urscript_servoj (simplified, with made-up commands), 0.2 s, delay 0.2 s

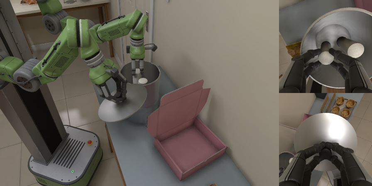R joints -3 0 71 66 121 146 -121, 592 -168 365, 42 3 -91, -37 -91 -20, 0, tips 20 -5 144, 18 6 145, -18 5 145, -18 -6 145. L joints -8 7 65 46 75 -165 -166, 554 134 256, -1 0 -100, 36 -93 -1, 17, tips 21 15 144, 18 -18 146, -18 -18 145, -18 22 146. Torso joints 798. Base. Camera 832 -648 881, -24 69 -68, 95 32 -1
right: servoj([-0.0577, -0.0080, 1.2447, 1.1555, 2.1172, 2.5525, -2.1129])
right: rq_move(255)
right: set_thumb([0.020, -0.005, 0.144])
right: set_index([0.018, 0.006, 0.145])
right: set_middle([-0.018, 0.005, 0.145])
right: set_ring([-0.018, -0.006, 0.145])
left: servoj([-0.1343, 0.1246, 1.1283, 0.8009, 1.3115, -2.8805, -2.8917])
left: rq_move(220)
left: set_thumb([0.021, 0.015, 0.144])
left: set_index([0.018, -0.018, 0.146])
left: set_middle([-0.018, -0.018, 0.145])
left: set_ring([-0.018, 0.022, 0.146])
set_torso([0.798])
set_base([0.000, 0.000, 0.0000])

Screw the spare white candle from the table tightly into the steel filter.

right: servoj([-0.0581, -0.0123, 1.2486, 1.1581, 2.1153, 2.5545, -2.1142])
right: set_thumb([0.019, 0.016, 0.131])
right: set_index([0.018, -0.027, 0.122])
right: set_middle([-0.018, -0.028, 0.122])
right: set_ring([-0.018, 0.029, 0.121])
left: servoj([-0.1329, 0.1110, 1.2915, 0.6662, 1.3043, -2.8695, -2.7087])
left: rq_move(180)
left: set_thumb([0.019, 0.026, 0.146])
left: set_index([0.018, -0.027, 0.147])
left: set_middle([-0.018, -0.026, 0.146])
left: set_ring([-0.018, 0.027, 0.146])
set_base([0.000, 0.000, 0.0002])
